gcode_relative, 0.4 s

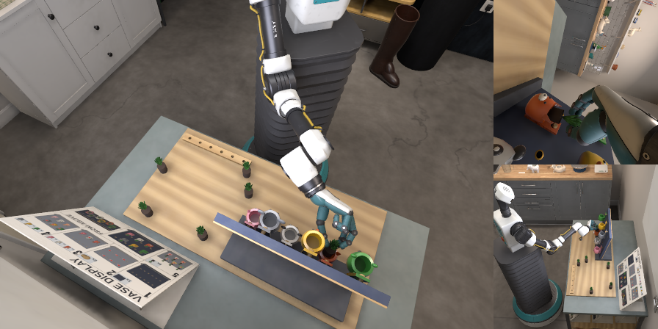R 700 -163 176, 87 -26 -42, 28 96 0, 20, tips 15 26 124, 23 59 125, 7 64 125, -10 43 56, -22 41 51. Base. Camera 843 -423 914, -49 11 -86, 23 97 -1

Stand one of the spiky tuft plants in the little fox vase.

G91 G1 X7.4 Y-5.7 Z-18.6 A7.7 B8.9 C0.5 S5.9
